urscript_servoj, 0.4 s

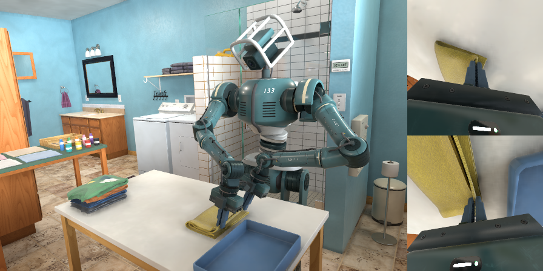R joints 70 -12 -99 47 66 -81 65, 506 57 873, 12 -20 -97, 2 98 -20, 4. L joints 52 42 -93 121 37 -60 85, 343 56 873, 25 -35 -91, 9 94 -33, 3. Torso joints 495. Base. Camera 1231 593 1382, -76 -62 -20, -62 78 -5
servoj([1.2179, -0.2078, -1.7218, 0.8218, 1.1561, -1.4125, 1.1409]) # right
rq_move(245) # right
servoj([0.9126, 0.7253, -1.6288, 2.1144, 0.6456, -1.0445, 1.4916]) # left
rq_move(249) # left
set_torso([0.495])
set_base([0.000, 0.000, 0.0000])

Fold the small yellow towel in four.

servoj([1.2186, -0.2262, -1.7152, 0.8023, 1.1578, -1.4153, 1.1367]) # right
rq_move(210) # right
servoj([0.9196, 0.7533, -1.6256, 2.1354, 0.6593, -1.0469, 1.4807]) # left
rq_move(214) # left
set_base([0.000, 0.000, 0.0001])
